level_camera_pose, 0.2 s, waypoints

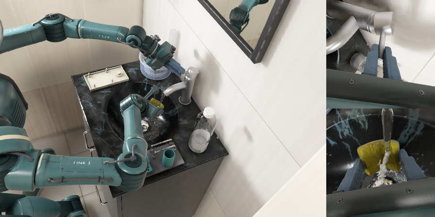R 50 935 760, 43 71 56, 79 1 -61, 63. L 134 749 789, 82 55 -19, 52 -84 -18, 10. Base. Camera 1758, 7 78 63, 100 -9 0
R512734440543571556579501439063 L534687447582555481552416482010 B500500500

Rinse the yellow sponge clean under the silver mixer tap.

R512733441543571556579501439062 L534687448582554482551416482000
